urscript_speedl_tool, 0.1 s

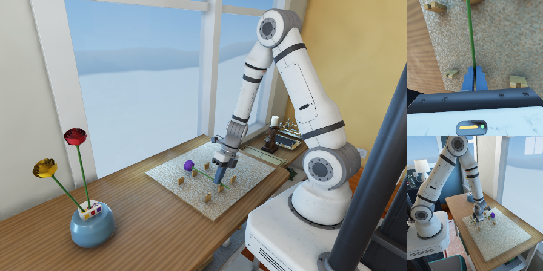R 78 569 773, -29 93 -24, 63 37 69, 4. Camera 616, 2 43 90, 100 -4 0

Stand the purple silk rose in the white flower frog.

speedl(in_tool([0.021, -0.046, -0.102, -0.20, 0.15, -0.16]), a=5)
rq_move(254)
